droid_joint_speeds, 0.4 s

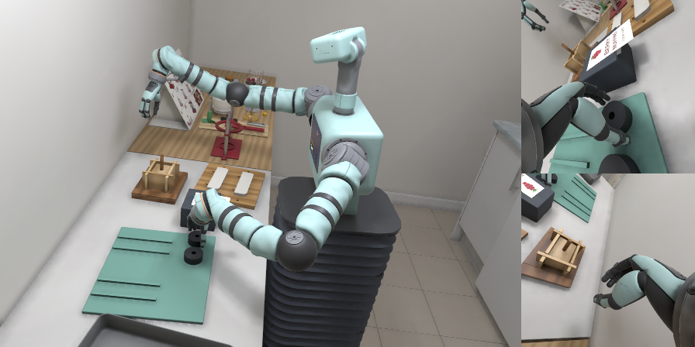R joints 80 32 -13 45 99 -117 -7, 653 -224 1086, -3 -14 -99, 50 86 -13, 24, tips 13 21 105, 18 58 105, 4 57 105. L joints 40 68 -46 113 99 -58 -5, 434 203 893, 0 0 -100, -43 90 0, 68, tips 13 1 105, 18 -80 105, 3 -80 105. Torso joints 269. Base. Camera 376 1251 1710, -8 -87 -48, -99 2 13

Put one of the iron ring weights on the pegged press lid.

[0.00, 0.00, 0.00, 0.00, 0.00, 0.00, 0.00, 0.70, 0.000, 0.000, 0.000, 0.000, 0.000, 0.000, 0.000, 0.000, 0.000, 0.00, 0.00, 0.00, 0.00, 0.00, 0.00, 0.00, 0.51, 0.005, -0.043, 0.000, 0.000, 0.035, 0.002, 0.000, 0.028, 0.000, 0.000, 0.000, 0.000, 0.000]
